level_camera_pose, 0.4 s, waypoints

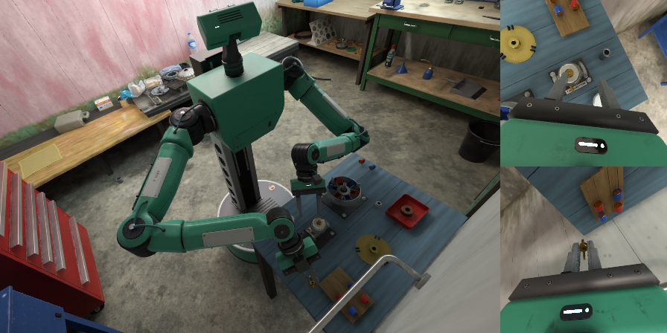R 75 737 228, 36 82 -45, 92 -23 32, 14. L 109 743 460, 1 83 -56, -100 0 -2, 55. Base. Camera 885, -10 72 69, 99 14 0
R519684307536582455592477532014 L527686365501583444400500498055 B500500500

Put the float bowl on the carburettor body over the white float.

R519684307536582455592477532000 L512693374496583445400500508081
